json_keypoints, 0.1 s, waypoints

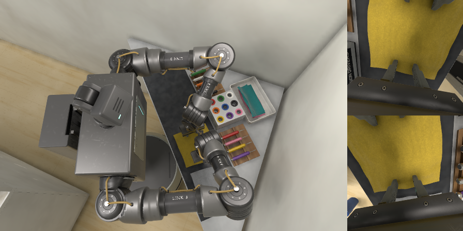R 382 -56 833, 0 -1 -100, 94 34 0, 40. L 335 70 833, 0 0 -100, -94 -34 0, 40. Base. Camera 300 -262 1969, -4 35 -93, 100 -2 -6
{"right": {"points": [381.6, -55.5, 953.2, 353.9, -66.4, 833.1, 410.3, -46.0, 833.2]}, "left": {"points": [334.9, 69.9, 953.1, 307.0, 60.0, 833.1, 363.3, 80.5, 833.2]}, "base": [0.0, 0.0, 0.000]}

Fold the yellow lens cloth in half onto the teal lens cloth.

{"right": {"points": [381.3, -55.9, 951.9, 356.2, -65.6, 831.8, 407.6, -47.1, 832.0]}, "left": {"points": [334.6, 70.0, 951.2, 308.0, 60.7, 831.1, 361.5, 80.1, 831.3]}}
